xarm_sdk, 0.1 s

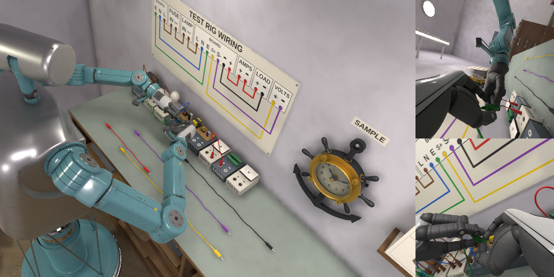R 563 -68 167, 24 92 -31, 97 -26 0, 1, tips 18 35 106, 19 57 108, 7 45 64. L 559 -64 190, 41 -60 -68, 21 79 -57, 13, tips 15 -27 124, 15 -67 126, 6 -43 73. Base. Camera -82 -793 1136, 52 44 -73, 74 -65 13
right.set_servo_cartesian([562.6, -68.5, 166.7, 179.6, -72.0, 75.5])
right.set_gripper_position(7)
right.move_thumb(18.2, 34.9, 106.0)
right.move_index(18.8, 56.6, 108.0)
right.move_middle(6.6, 44.9, 64.3)
left.set_servo_cartesian([559.3, -64.4, 189.8, -140.2, 27.1, -174.2])
left.set_gripper_position(111)
left.move_thumb(14.8, -27.3, 124.2)
left.move_index(15.1, -66.7, 125.7)
left.move_middle(5.9, -43.0, 73.4)
base.move(0.0, 0.0, 0.0)

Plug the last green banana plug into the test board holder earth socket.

right.set_servo_cartesian([562.7, -68.6, 166.6, 179.6, -72.0, 75.5])
right.set_gripper_position(0)
right.move_thumb(17.7, 38.6, 104.0)
right.move_index(18.9, 53.6, 105.8)
right.move_middle(6.6, 44.9, 64.9)
left.set_servo_cartesian([559.4, -63.9, 189.7, -142.2, 27.0, -175.1])
left.set_gripper_position(71)
left.move_thumb(14.8, -31.2, 124.2)
left.move_index(15.1, -60.7, 125.7)
left.move_middle(5.8, -43.2, 73.7)
base.move(-0.1, 0.0, 0.0)
